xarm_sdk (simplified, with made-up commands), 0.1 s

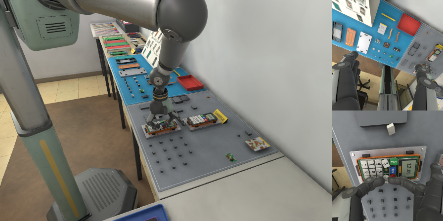R 298 -356 27, 1 -2 -100, 94 -33 1, 7, tips 0 -15 129, 23 95 135, 0 9 129, -23 95 135. L 595 52 429, 0 0 -100, 0 -100 0, 126, tips 0 76 145, 23 -74 147, 0 -74 147, -23 -74 147. Base. Camera -113 -866 557, 54 63 -56, 76 -65 0
right.set_servo_cartesian([298.2, -356.0, 27.5, 179.3, 0.7, 70.4])
right.set_gripper_position(45)
right.move_thumb(0.0, -15.2, 129.1)
right.move_index(23.0, 95.2, 134.9)
right.move_middle(0.0, 9.2, 129.2)
right.move_ring(-23.0, 94.7, 135.1)
left.set_servo_cartesian([595.4, 51.7, 429.1, -179.9, 0.1, 0.0])
left.set_gripper_position(850)
left.move_thumb(0.0, 75.7, 144.9)
left.move_index(23.0, -74.0, 146.6)
left.move_middle(0.0, -74.0, 146.6)
left.move_ring(-23.0, -74.0, 146.6)
base.move(0.0, 0.0, 0.0)

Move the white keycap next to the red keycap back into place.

right.set_servo_cartesian([298.3, -356.3, 29.1, 179.3, 0.7, 70.7])
right.set_gripper_position(93)
right.move_thumb(0.0, -20.2, 129.1)
right.move_index(23.0, 94.9, 135.2)
right.move_middle(0.0, 13.7, 129.8)
right.move_ring(-23.0, 95.0, 134.8)
left.set_servo_cartesian([595.3, 51.6, 429.3, -180.0, 0.1, 0.0])
base.move(-0.1, 0.1, 0.0)
